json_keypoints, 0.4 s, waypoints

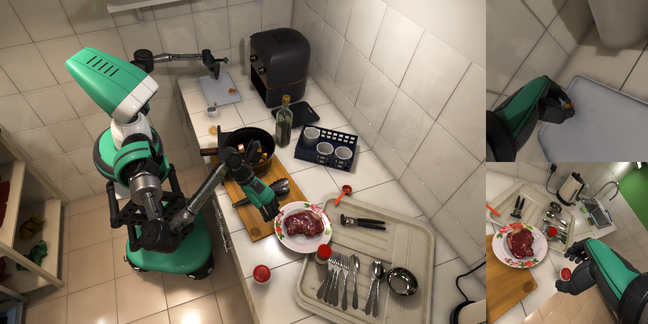R 391 -532 262, -1 0 -100, 55 -84 0, 54, tips 15 12 124, 21 81 126, 4 81 126, -12 82 122, -27 84 109. L 564 552 23, 0 0 -100, -51 -86 0, 3, tips 15 -35 125, 15 -61 126, 7 -44 75, -10 -40 66, -21 -39 60. Base. Camera 171 -998 1123, 20 60 -77, 93 -36 -4
{"right": {"points": [391.9, -532.1, 382.3, 370.7, -501.0, 262.5, 411.4, -563.0, 262.2], "thumb": [15.3, 12.1, 124.3], "index": [20.8, 81.3, 125.7], "middle": [4.0, 81.3, 125.6], "ring": [-12.5, 81.7, 122.0], "little": [-27.4, 84.2, 109.1]}, "left": {"points": [564.1, 552.6, 142.5, 558.0, 542.6, 22.5, 569.7, 562.3, 22.5], "thumb": [15.1, -34.6, 125.3], "index": [15.5, -61.0, 126.5], "middle": [6.7, -44.0, 74.7], "ring": [-9.8, -40.2, 66.3], "little": [-21.4, -39.2, 59.6]}, "base": [0.0, 0.0, 0.000]}

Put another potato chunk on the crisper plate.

{"right": {"points": [391.8, -532.2, 382.5, 370.7, -501.0, 262.7, 411.4, -563.1, 262.4], "thumb": [15.3, 12.2, 124.4], "index": [20.8, 81.2, 125.7], "ring": [-12.5, 81.8, 122.0], "little": [-27.3, 84.2, 109.1]}, "left": {"points": [564.7, 553.5, 197.2, 559.2, 544.4, 77.3, 569.3, 561.6, 77.2], "thumb": [16.2, -41.1, 122.5], "index": [16.7, -55.2, 123.9], "middle": [6.7, -44.1, 70.5], "ring": [-9.8, -40.2, 62.1], "little": [-20.4, -39.2, 56.4]}, "base": [0.1, 0.1, 0.000]}
